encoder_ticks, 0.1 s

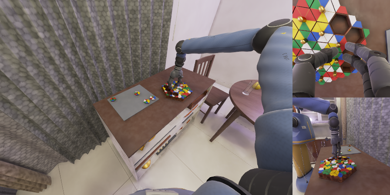R joints 109 42 -125 82 -69 20 33, 870 -410 84, -2 6 -100, -9 99 6, 12, tips 0 -19 176, 15 18 178, -15 14 176. Torso joints 660. Base. Head -10 42. Camera 140 -22 662, 73 -13 -67, -17 -98 0
3290,2528,630,2982,1259,2272,2428,12,0,-19,176,15,18,178,-15,14,176,660,0,0,2048,1934,2527

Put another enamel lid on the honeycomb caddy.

3292,2513,653,3014,1246,2263,2473,15,0,-19,177,15,19,178,-15,18,178,660,0,0,2048,1934,2527
